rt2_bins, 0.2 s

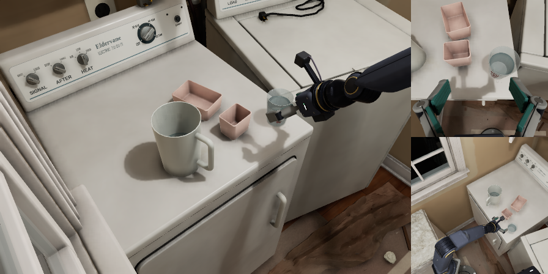R 481 -313 1048, 51 -47 -71, -68 -73 -1, 96. Camera 568 303 1618, 12 -65 -75, -99 -15 -3

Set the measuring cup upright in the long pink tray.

0 118 116 128 127 129 107 1
